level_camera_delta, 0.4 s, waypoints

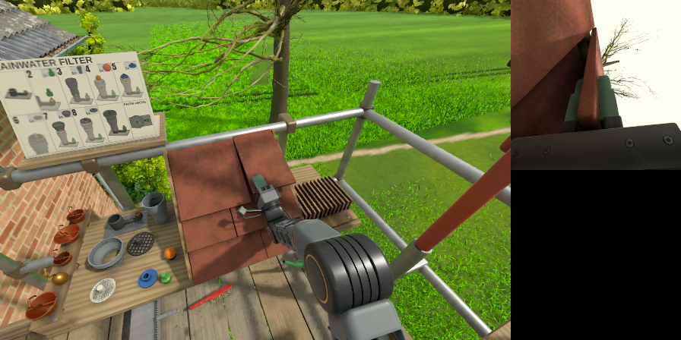R 7 509 514, -39 -30 87, 10 -95 -29, 11. Base. Head 52 42. Camera 736, 0 67 75, 100 0 0

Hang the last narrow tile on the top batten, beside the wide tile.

R500506494505500499489 B500500500
